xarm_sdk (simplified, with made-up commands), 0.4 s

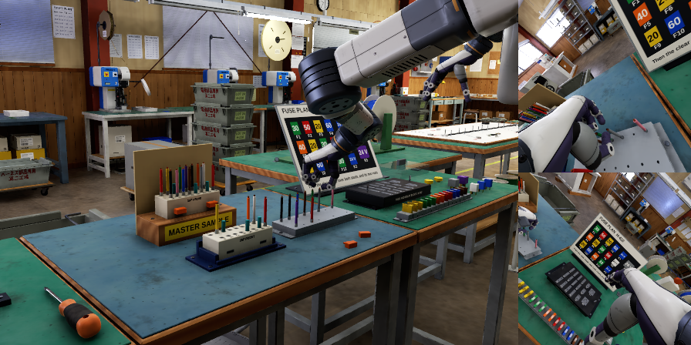R 356 -472 321, 0 0 -100, 100 0 0, 96, tips 15 -12 123, 21 106 124, 4 106 125, -13 107 122, -28 104 102. L 559 -94 81, 8 1 -100, -100 -4 -8, 6, tips 17 -32 107, 18 -62 108, 6 -44 74, -10 -41 66, -22 -39 60. Base. Camera -24 963 372, 58 -79 -20, -80 -59 2
right.set_servo_cartesian([356.0, -472.4, 320.7, -179.9, 0.0, 90.0])
right.set_gripper_position(850)
right.move_thumb(14.9, -12.0, 123.1)
right.move_index(21.1, 105.6, 124.2)
right.move_middle(3.9, 106.3, 125.3)
right.move_ring(-12.6, 106.7, 121.6)
right.move_little(-28.1, 104.4, 102.2)
left.set_servo_cartesian([559.3, -94.0, 81.1, -175.4, 0.2, -87.5])
left.set_gripper_position(52)
left.move_thumb(17.4, -32.1, 106.5)
left.move_index(17.8, -62.2, 107.8)
left.move_middle(6.3, -43.6, 74.1)
left.move_ring(-9.9, -40.5, 66.4)
left.move_little(-21.6, -38.7, 60.0)
base.move(0.0, 0.0, 0.0)

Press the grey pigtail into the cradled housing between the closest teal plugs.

right.set_servo_cartesian([356.1, -471.2, 321.6, -180.0, 0.0, 89.9])
left.set_servo_cartesian([559.4, -95.7, 66.1, -175.1, 0.1, -87.5])
left.move_thumb(17.3, -31.5, 106.1)
left.move_index(17.2, -62.2, 107.6)
left.move_middle(6.3, -43.7, 74.3)
left.move_little(-21.4, -38.7, 60.0)
